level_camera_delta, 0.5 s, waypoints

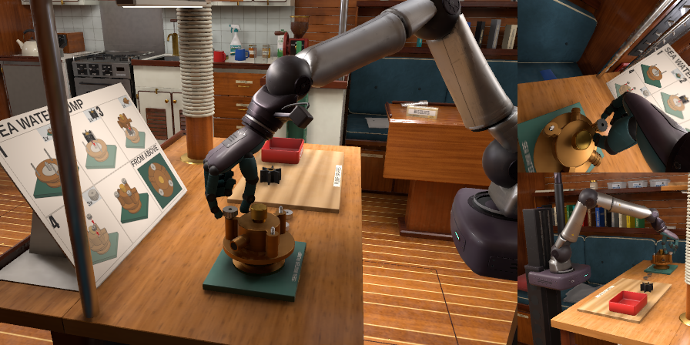R -45 320 664, 2 100 0, -93 2 -37, 17, tips 15 24 124, 15 70 126, 7 43 74, -10 40 66, -21 40 59. Base. Camera 432, 0 36 93, 100 -1 0

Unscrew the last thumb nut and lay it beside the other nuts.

R500496500501632502501t500500500i500500500m500500500r500500499l500499500 B500500500
